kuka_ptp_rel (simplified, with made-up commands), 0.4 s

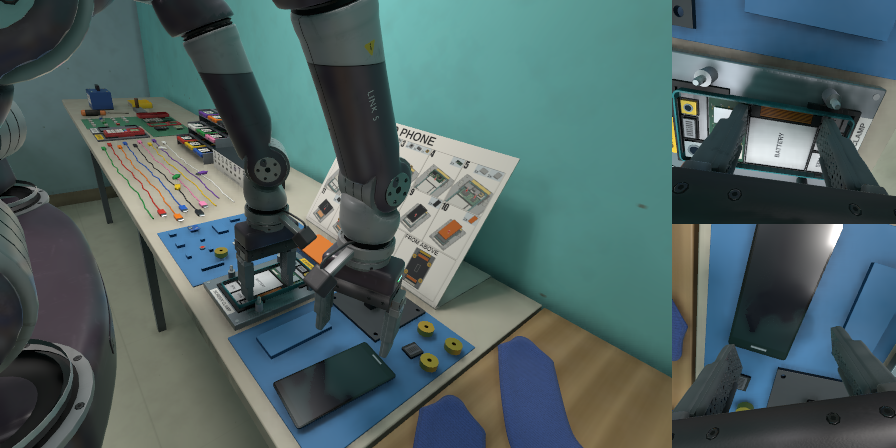R joints -2 23 27 104 1 26 -23, 415 -176 63, 0 0 -100, -41 91 0, 86. L joints -26 30 27 100 0 23 116, 391 25 27, 0 0 -100, -100 1 0, 67. Torso joints 674. Base. Camera 137 -439 421, 58 67 -46, 78 -62 8

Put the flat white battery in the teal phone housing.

R: PTP_REL {A1 0.00, A2 0.04, A3 -0.02, A4 -0.05, A5 0.00, A6 0.04, A7 0.00}
L: PTP_REL {A1 8.68, A2 -4.13, A3 -1.17, A4 2.22, A5 0.13, A6 3.04, A7 -7.03}
L: GRIP(74.3)
